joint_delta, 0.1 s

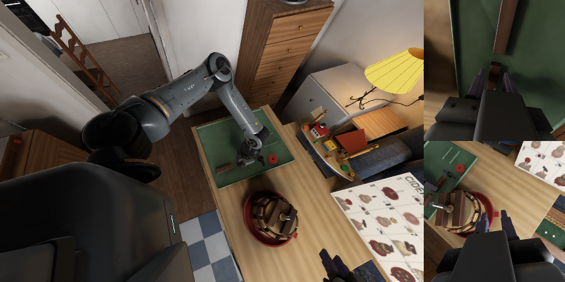R joints 93 65 -110 120 -36 -11 92, 500 -195 247, 42 44 -79, 72 -69 0, 30. L joints 84 39 -125 99 -52 -10 -31, 423 243 45, 0 0 -100, -2 100 0, 40. Torso joints 772. Base. Camera 180 59 825, 14 42 -90, 95 -32 0

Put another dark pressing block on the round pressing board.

R500500500500501500500500 L472497515478503491484460 B500500500
